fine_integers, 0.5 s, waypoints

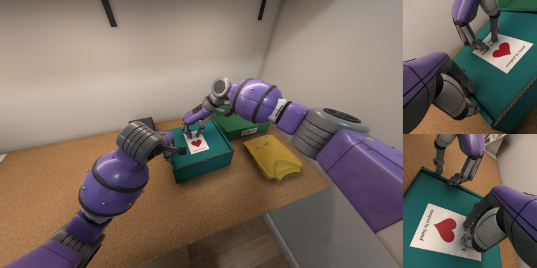R 557 31 129, 0 4 -100, -12 99 4, 13, tips 14 33 124, 22 61 125, 4 61 126, -13 62 122. L 452 113 130, 0 0 -100, -100 -4 0, 19, tips 15 -30 124, 21 -63 125, 4 -63 125, -13 -64 122. Base. Head 0 46. Camera 165 0 538, 70 0 -72, 0 -100 0
55685,3104,12865,1942,-31332,-587,1347,1421,3258,12426,2151,6080,12527,358,6130,12561,-1297,6195,12191,45201,11297,13044,22591,-21806,6,1872,1485,-2977,12412,2088,-6347,12528,408,-6350,12522,-1268,-6402,12188,0,0,0,3,8015

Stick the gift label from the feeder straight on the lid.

55135,2833,12756,1941,-31314,-600,1432,1625,3196,12452,2154,6086,12526,360,6127,12564,-1299,6189,12194,45221,11301,12694,22616,-21814,-12,1823,1500,-2998,12418,2086,-6367,12534,409,-6411,12504,-1266,-6463,12190,-5,18,1,3,8041
